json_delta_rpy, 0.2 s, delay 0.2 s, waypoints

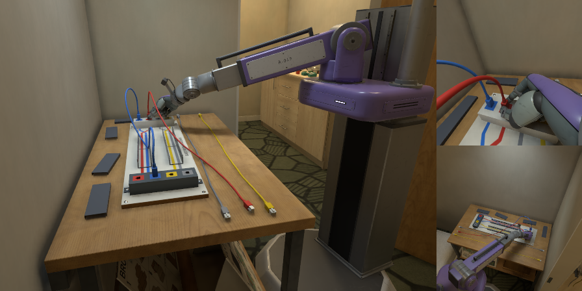R 627 -428 45, 71 -13 -69, -17 -99 1, 0, tips 19 38 121, 17 63 122, 7 32 70, -8 29 65, -17 31 56. Base. Camera 853 762 349, -38 -86 -35, -91 41 0

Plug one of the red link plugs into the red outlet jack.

{"arm": {"position": {"x": 0.0, "y": 0.0, "z": 2.0}, "rotation": {"roll": 1.0, "pitch": -0.1, "yaw": 0.0}, "thumb": {"thumb_x": 1.1, "thumb_y": -0.3, "thumb_z": 0.1}, "index": {"index_x": 0.1, "index_y": 0.6, "index_z": -0.1}, "middle": {"middle_x": 0.0, "middle_y": 0.0, "middle_z": -0.2}, "ring": {"ring_x": -0.1, "ring_y": 0.0, "ring_z": -0.6}, "little": {"little_x": -0.3, "little_y": 0.1, "little_z": -0.7}}, "base": {"forward": 0.2, "left": -0.1, "turn_left": 0.0}}
